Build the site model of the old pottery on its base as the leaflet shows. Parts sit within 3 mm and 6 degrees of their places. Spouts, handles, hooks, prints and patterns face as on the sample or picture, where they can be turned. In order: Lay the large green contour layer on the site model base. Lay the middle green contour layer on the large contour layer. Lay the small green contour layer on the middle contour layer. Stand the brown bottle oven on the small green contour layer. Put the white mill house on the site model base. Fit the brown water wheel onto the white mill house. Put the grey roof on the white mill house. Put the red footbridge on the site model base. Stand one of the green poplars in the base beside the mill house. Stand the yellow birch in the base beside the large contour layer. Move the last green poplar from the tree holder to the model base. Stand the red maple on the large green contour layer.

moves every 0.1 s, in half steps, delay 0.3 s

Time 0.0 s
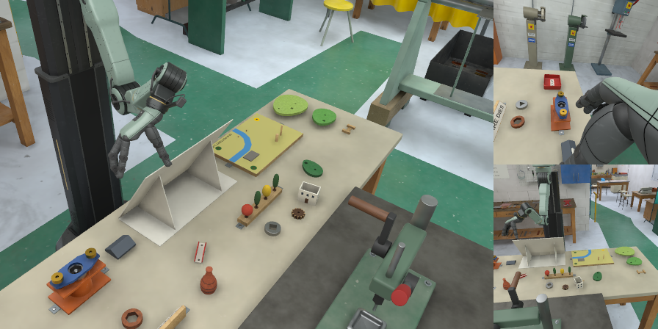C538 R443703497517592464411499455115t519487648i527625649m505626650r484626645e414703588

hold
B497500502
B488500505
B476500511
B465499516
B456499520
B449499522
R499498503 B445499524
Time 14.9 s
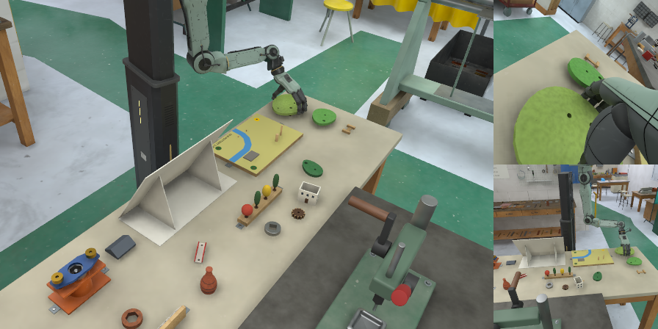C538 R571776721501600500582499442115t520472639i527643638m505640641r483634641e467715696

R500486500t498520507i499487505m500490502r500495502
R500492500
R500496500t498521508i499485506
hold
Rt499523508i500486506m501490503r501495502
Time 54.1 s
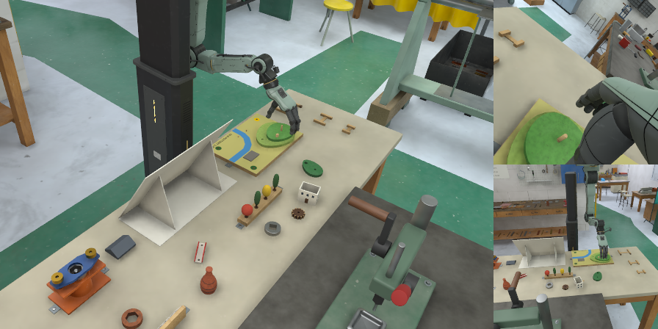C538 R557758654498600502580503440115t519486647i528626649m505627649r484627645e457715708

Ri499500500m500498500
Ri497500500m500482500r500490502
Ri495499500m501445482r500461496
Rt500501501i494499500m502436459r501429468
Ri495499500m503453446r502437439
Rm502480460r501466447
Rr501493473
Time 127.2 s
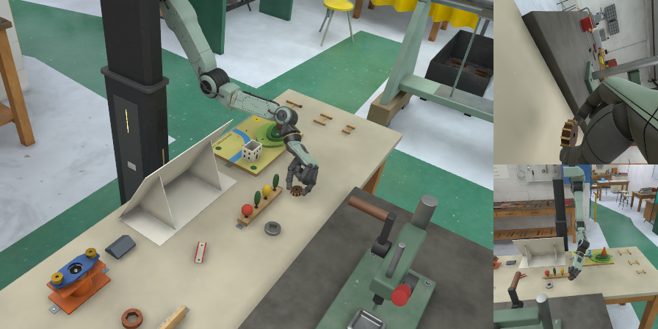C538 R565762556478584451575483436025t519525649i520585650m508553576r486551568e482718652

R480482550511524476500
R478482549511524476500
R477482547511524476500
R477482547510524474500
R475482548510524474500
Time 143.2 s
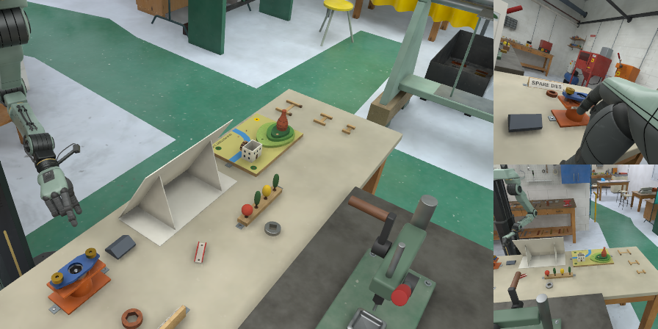C538 R387758500543585468526455414064t520499649i520612650m508553589r486549579e303717612

R520500500485474515500
R520500500485474515500
R520500500483472516500
R520500500484470518500
R521500498484472518500
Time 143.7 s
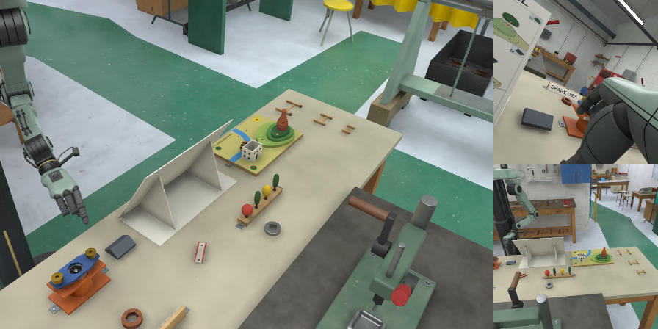C538 R392758500538586466551450429064t520499649i520612650m508553589r486549579e309719612

R522500495483472516500
R519502494483472516500
R517500495481472517500
R517500495481472517500
R519500494483470516500
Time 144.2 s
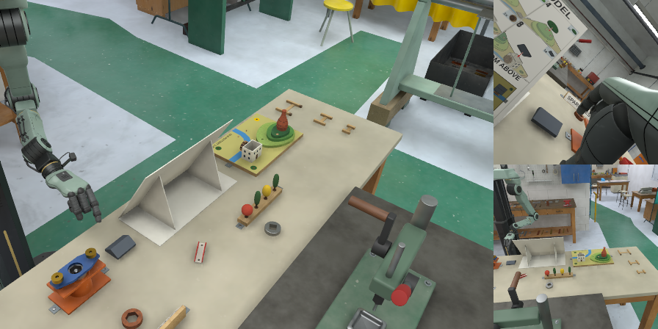C538 R397758499533586461574451455064t520499649i520612650m508553589r486549579e315723607

R519502494483470516500
R517502495483472516500
R517500495484470513500
R515500495484470513500
R515502494484470513500
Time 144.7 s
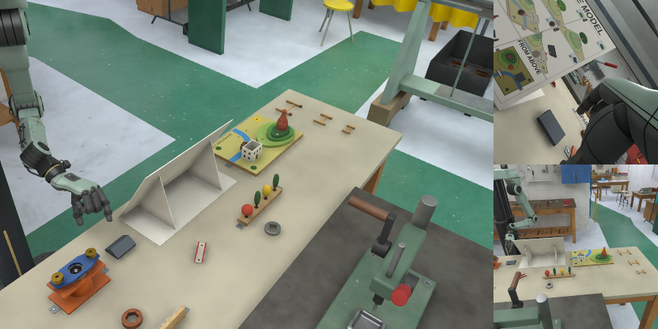C538 R402759497530584455590459486064t520499649i520612650m508553589r486549579e320728600

R517502493484468513500
R516502491486468513500
R514502492486468513500
R513502494487468510500
R513502494489468509500
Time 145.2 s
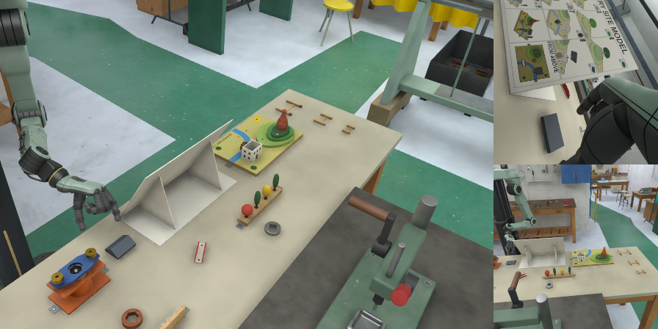C538 R407759495534580451594472519064t520499649i520612650m508553589r486549579e325732590

R512502493489466509500
R511502491489464509500
R511504491491464508500
R511504491491466508500
R511502491491466508500
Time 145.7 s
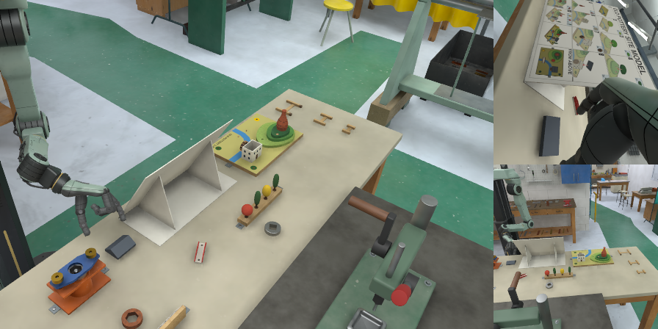C538 R411759494542577452585485551064t520499649i520612650m508553589r486549579e331736577

R512502493492468506500
R510502493493472505500
R507502495495476504500
R505500496497484503500
R504500498497492503500
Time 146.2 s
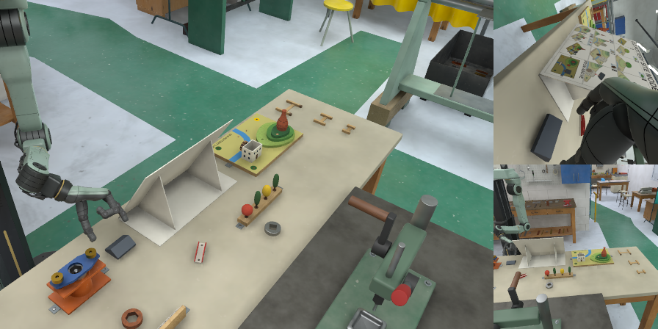C538 R414760492551576460565497576064t520499649i520612650m508553589r486549579e337737564

hold
hold
hold
hold
R504510498
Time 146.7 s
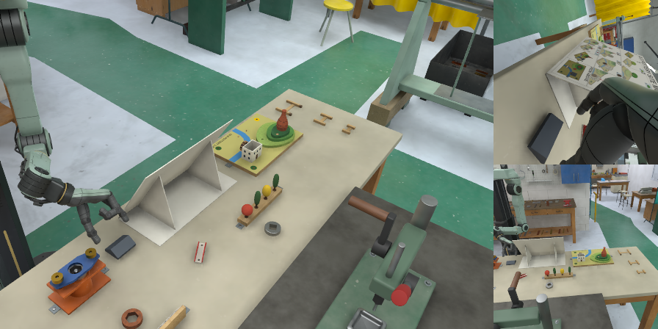C538 R415760491553577463557501582064t520499649i520612650m508553589r486549579e338737560

R509522496
R515536494502498499500
R518546492
R518546490
R514542492
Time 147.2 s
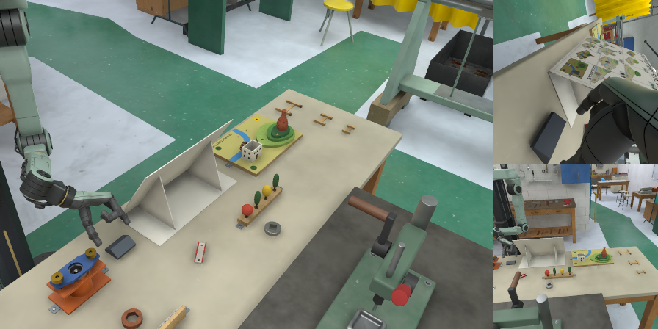C538 R417765490553577464556500583064t520499649i520612650m508553589r486549579e339737559

R508532494
R506522498
R504510498
hold
hold
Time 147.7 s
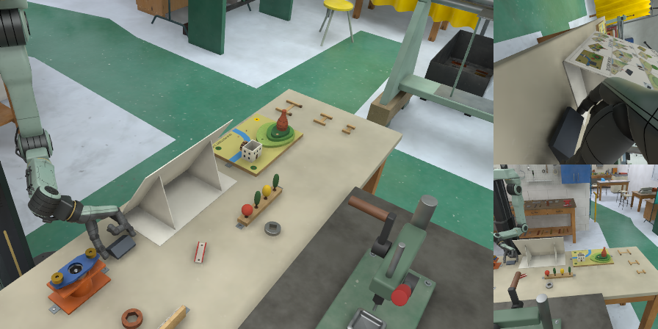C538 R421775488553577464556499583064t520499649i520612650m508553589r486549579e339737558

R498500501
Rt500501500i500499500
Rt500504500i500496500
Rt500508500i500492500
Rt500510500i500490500
Rt500511500i500490500
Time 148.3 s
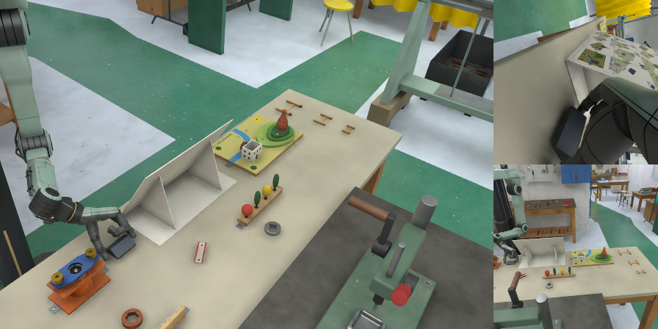C538 R421775488553577464556500583063t520500649i520612650m508553589r486549579e339737558

Rt500510500i500490500
Rt500501500i500498500
Rt500508500i501490500m500500498r500500498
Rt501517499i502483499m500500496r500500496
Rt501520498i502480498
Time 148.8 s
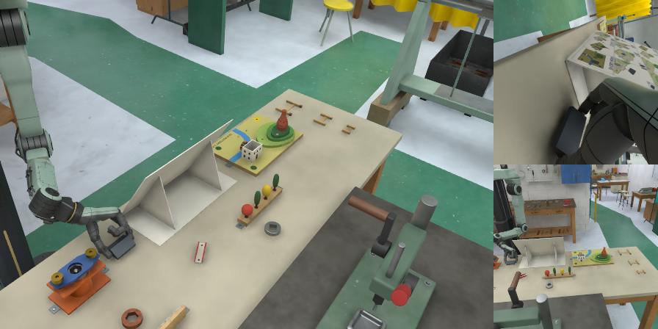C538 R421775488553577464556500583048t520510649i519601650m508553589r486549579e339737558

Rt501522498i502479498m500500496r500500497
Ri502478498m500500496r500500497
Rr500500497
Rm501500496r500501497
Rr500501497
Rm500500496r500501497
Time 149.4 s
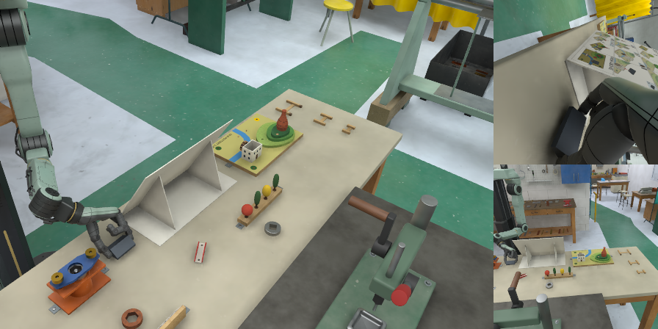C538 R421775488553577464556500583046t520511649i520600650m508553582r486549573e339737558

hold
Rm500501497r500501498
R502498499
hold
Rr500501499
hold
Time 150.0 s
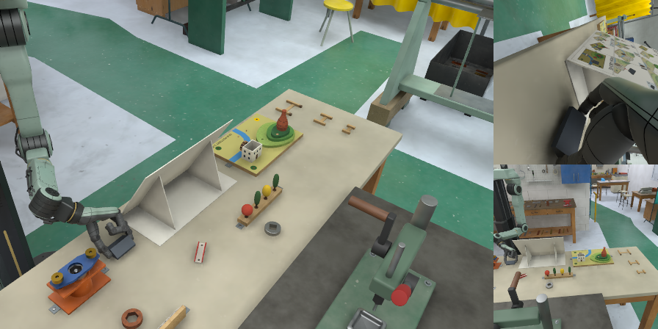C538 R421775488553577464556500583047t520511649i520600650m508553576r486550569e339737558

hold
R500486500
R501472502
R510460498500500504500
R524454494501498508500
R548462486505496515500
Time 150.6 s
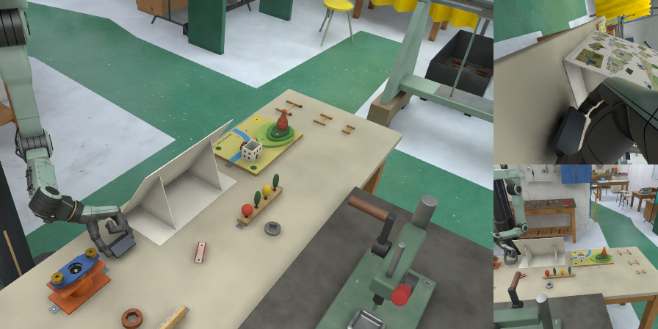C538 R421772488553577464556500583047t520511649i520600650m508554576r486552568e340737558

R570476480507496521500
R585478476509496525500
R592478475510496528500
R595474483508494527500
R602470493507494525500
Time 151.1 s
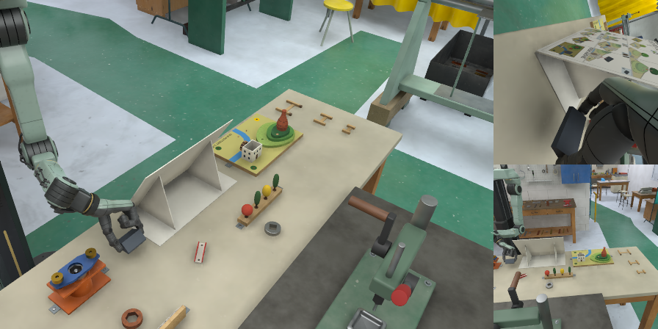C538 R435764484541586469553505584047t520511649i520600650m508554576r486552568e352734541

R601464506507494521500
R598462519506492515500
R592460532504492509500
R588458542502492506500
R583456549501492502500
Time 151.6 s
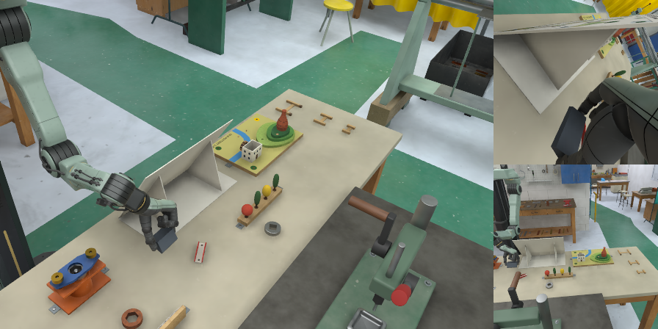C538 R462756484522595478546510588047t520511649i520600650m508554576r486552568e379720524

R579456555500494500500
R575458561501494497500
R570460565500494496500
R568464571500496496500
R568468575500496496500
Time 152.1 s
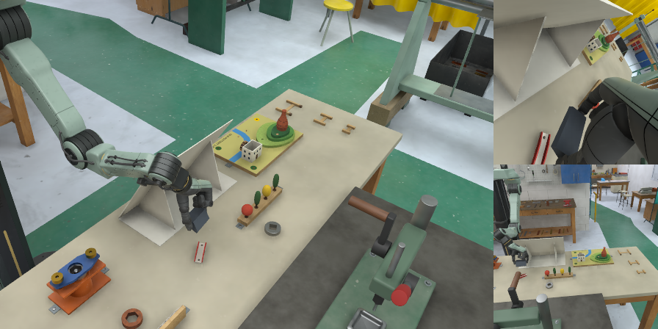C538 R485745498520596480540511591047t520511649i520600650m508554576r486552568e397709524

R565472579498498496500
R562474582
R559478586499500498500
R557482586497502497500
R556486589497504497500
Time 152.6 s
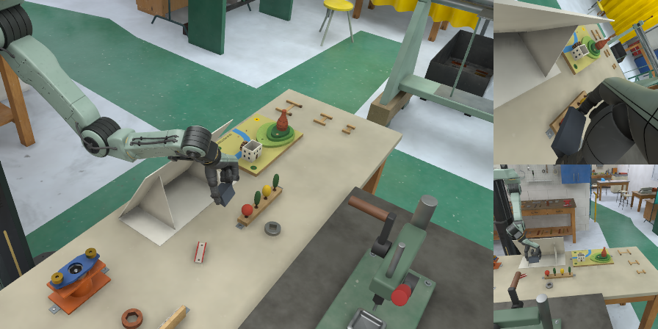C538 R504736519522595480538511592047t520511649i520600650m508554576r486552568e408703532

R554488590
R551490591497504499500
R550492594497506497500
R548496595497506497500
R546498596497506497500
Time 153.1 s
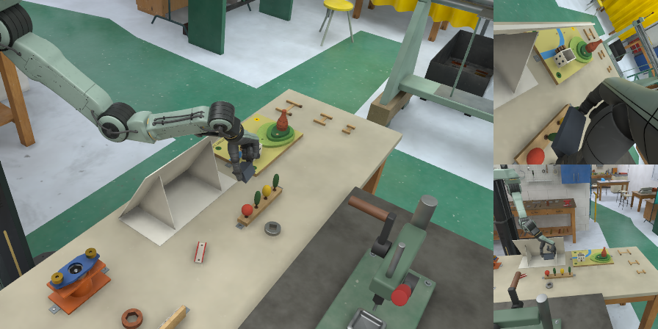C538 R519733543522595476541513590047t520511649i520600650m508554576r486552568e418696545

R544498596497508497500
R541500598497508497500
R537502600498506494500
R533506601496506491500
R525512603497508488500
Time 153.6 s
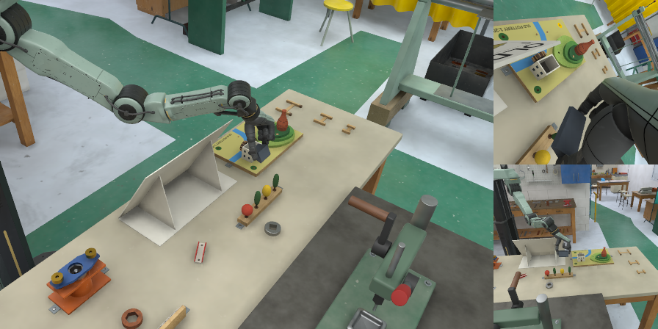C538 R532732570521593471547516587047t520511649i520600650m508554576r486552568e425688560

R514516603496508486500
R495524594496506480500
R475532583498504475500
R460540568497502473500
R450542555496502471500
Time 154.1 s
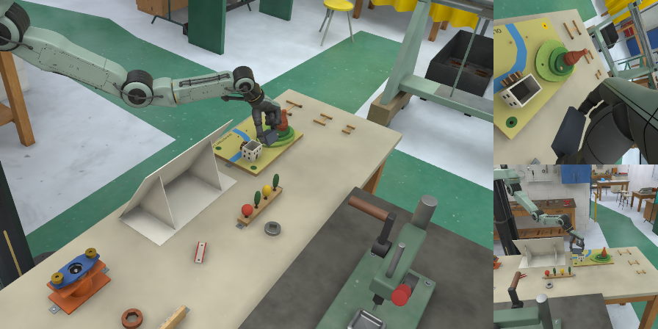C538 R537736598529589466554514583047t520511649i520600650m508554576r486552568e424688576

R448546547498502470500
R455552537499500477500
R467556525498500486500
R483546512499500492500
R494532502
